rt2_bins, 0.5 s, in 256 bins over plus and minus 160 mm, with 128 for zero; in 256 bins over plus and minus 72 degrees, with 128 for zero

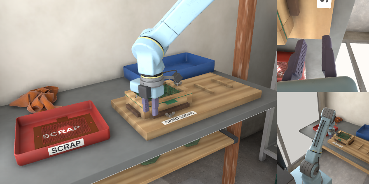R 554 216 885, -1 0 -100, -96 -27 1, 27. Camera 3 541 1230, 82 -41 -40, -48 -88 -7

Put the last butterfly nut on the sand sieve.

0 125 108 128 123 119 162 158
